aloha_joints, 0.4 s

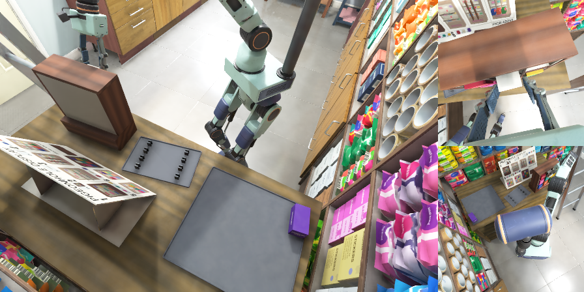R joints 12 37 -16 71 32 65 -73, 656 -147 1111, 29 23 -93, 61 -79 -1, 62. Torso joints 397. Base. Camera 669 684 1656, -35 -46 -82, -85 52 7
[0.204, 0.643, -0.278, 1.245, 0.558, 1.143, -1.268, 0.45, 0.397, 0.000, 0.000, 0.000]

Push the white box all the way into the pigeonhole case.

[0.237, 0.609, -0.276, 1.319, 0.562, 1.120, -1.324, 0.45, 0.397, 0.000, 0.000, 0.000]
